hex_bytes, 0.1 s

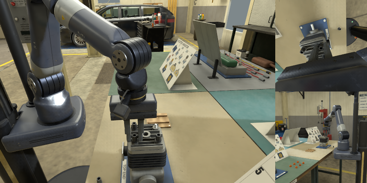R -17 316 348, 0 100 -1, -100 0 -7, 21. Base. Camera 505, -1 46 89, 100 3 0

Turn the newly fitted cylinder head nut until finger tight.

7FF8087FC7FE7FF7BEEBE800800800
